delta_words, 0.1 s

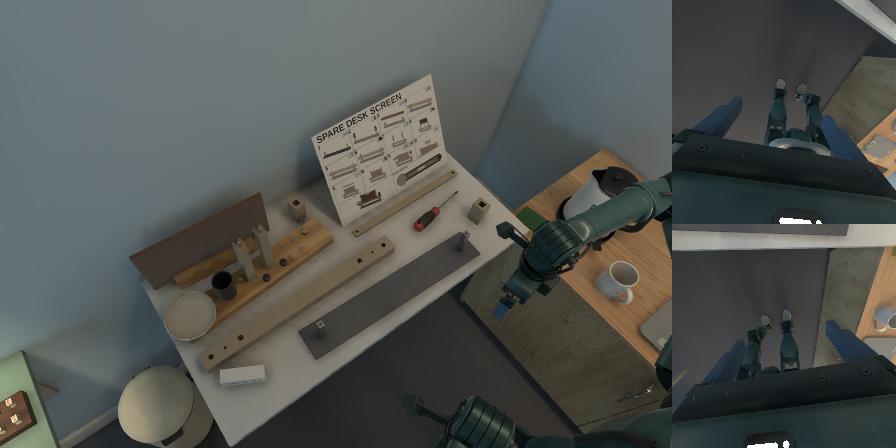R 362 887 368, 0 100 0, 68 0 74, 110. L 182 836 81, 0 100 0, 67 0 74, 110. Base. Camera 1220, 0 86 51, 100 0 0

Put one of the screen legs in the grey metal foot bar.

R right 0 L right 0 B507498497
